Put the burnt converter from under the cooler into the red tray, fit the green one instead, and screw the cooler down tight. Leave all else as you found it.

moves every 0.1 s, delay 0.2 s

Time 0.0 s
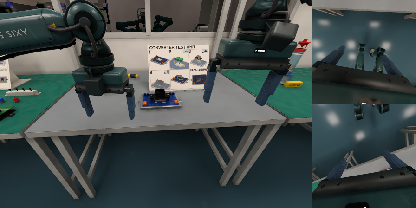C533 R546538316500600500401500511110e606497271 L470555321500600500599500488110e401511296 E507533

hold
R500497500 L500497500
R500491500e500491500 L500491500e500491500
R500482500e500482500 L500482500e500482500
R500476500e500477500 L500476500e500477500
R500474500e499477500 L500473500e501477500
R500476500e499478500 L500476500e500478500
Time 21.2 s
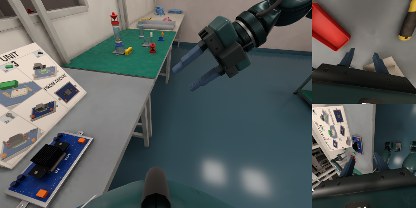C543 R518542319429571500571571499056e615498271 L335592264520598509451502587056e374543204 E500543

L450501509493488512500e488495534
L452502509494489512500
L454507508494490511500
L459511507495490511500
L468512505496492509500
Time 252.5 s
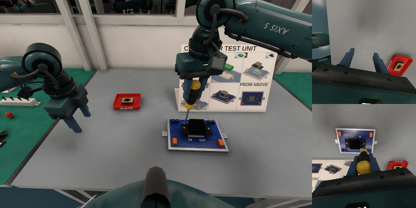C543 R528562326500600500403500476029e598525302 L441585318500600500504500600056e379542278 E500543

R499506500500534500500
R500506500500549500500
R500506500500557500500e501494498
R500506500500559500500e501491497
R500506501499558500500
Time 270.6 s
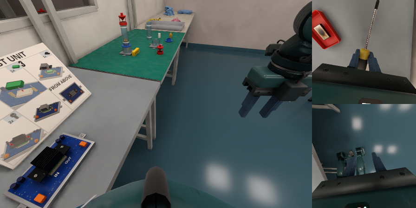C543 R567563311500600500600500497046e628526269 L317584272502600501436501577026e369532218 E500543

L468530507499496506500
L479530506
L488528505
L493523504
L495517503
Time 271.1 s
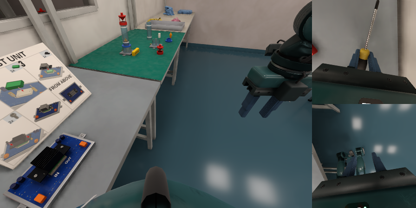C543 R567563311500600500600500497046e628526269 L303598274495600500432497574026e367536231 E500543

L498509501
L500503501
hold
hold
hold
L500504500
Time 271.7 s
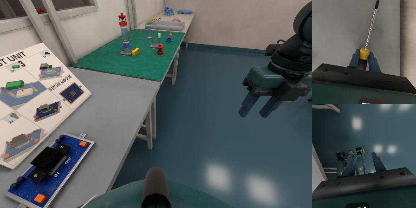C543 R567563311500600500600500497046e628526269 L302604275495600500433497574026e367538235 E500543

L499510500
L499514500
L499515500
L499513501
L499509501
L500505500
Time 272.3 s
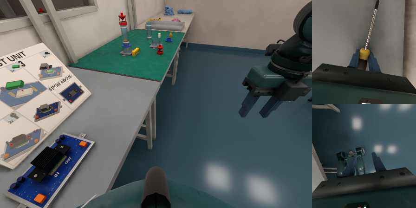C543 R567563311500600500600500497046e628526269 L301609275495600500433497574026e367539237 E500543

hold
hold
hold
L500499500500500500518
hold
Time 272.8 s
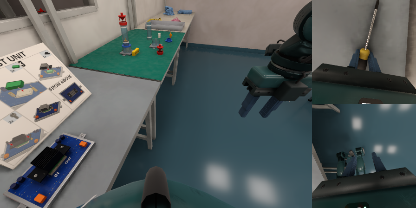C543 R567563311500600500600500497046e628526269 L301612275495600500432497574026e367540239 E500543

L500500500
hold
hold
hold
L500493500
L500486500
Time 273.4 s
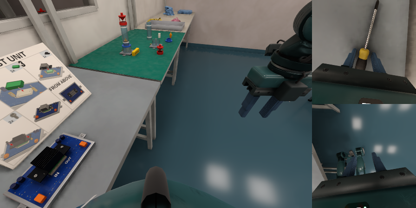C543 R567563311500600500600500497046e628526269 L301612275495600500432497574044e367540239 E500543

L501478500
L501471500
L500464500
L500459499500500499500
L500459499
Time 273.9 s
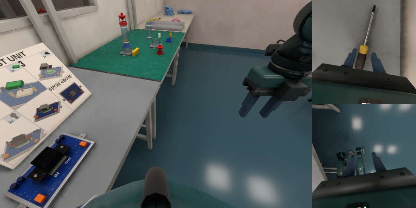C543 R567563311500600500600500497046e628526269 L301601276495600500433497574044e367538235 E500543

L501463500
L501471500
L500478500
L500489500
L500497501
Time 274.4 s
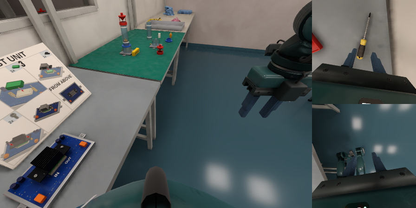C543 R567563311500600500600500497046e628526269 L301582275495600500432497574044e367537235 E500543

hold
hold
L500500500
hold
hold
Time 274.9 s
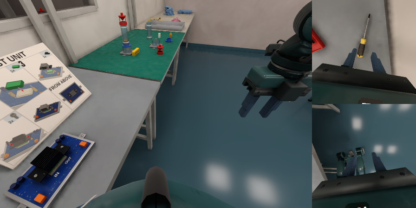C543 R567563311500600500600500497046e628526269 L301579275495600500432497574044e367537237 E500543

hold
hold
hold
hold
hold
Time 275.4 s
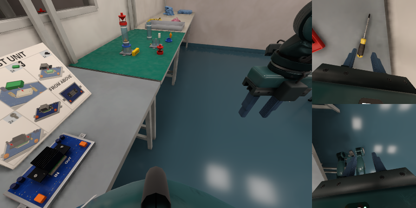C543 R567563311500600500600500497046e628526269 L301579275495600500432497574044e367537237 E500543

hold
hold
hold
hold
hold
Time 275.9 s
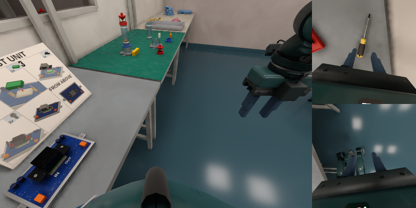C543 R567563311500600500600500497046e628526269 L301579275495600500432497574044e367537237 E500543

done
